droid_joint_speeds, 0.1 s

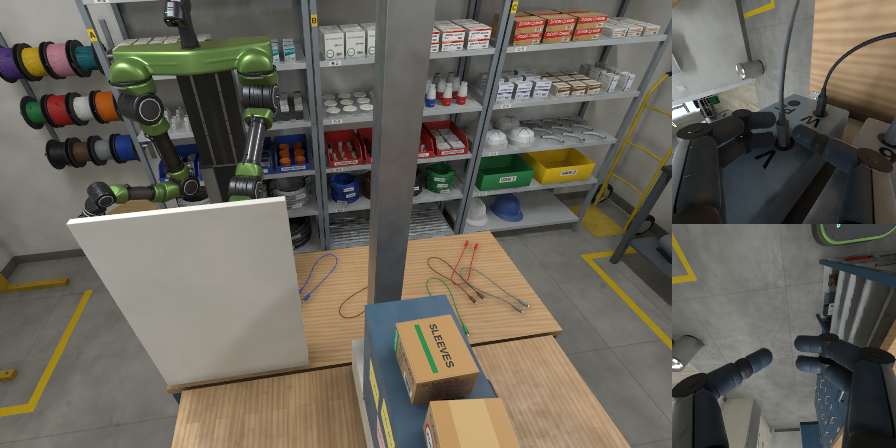R joints 43 -15 133 -22 -82 -132, 317 -472 162, 21 -1 -98, 2 100 0, 21, tips 0 -20 130, 12 18 130, -12 18 130. L joints -16 47 48 1 -83 -75, 744 -67 190, 14 -70 -70, 14 71 -69, 16, tips 0 17 129, 12 -16 130, -12 -16 130. Torso joints 763. Base. Camera 1504 327 1113, -78 9 -63, 14 99 -3

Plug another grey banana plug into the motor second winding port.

[-0.73, -0.20, 0.32, 0.01, -0.13, -0.03, 0.83, 0.000, 0.000, 0.000, 0.000, 0.000, 0.000, 0.000, 0.000, 0.000, 0.00, -0.13, 0.26, 0.00, -0.13, 0.01, 0.81, 0.000, 0.000, 0.000, 0.000, 0.000, 0.000, 0.000, 0.000, 0.000, 0.000, 0.000, 0.000, 0.00]
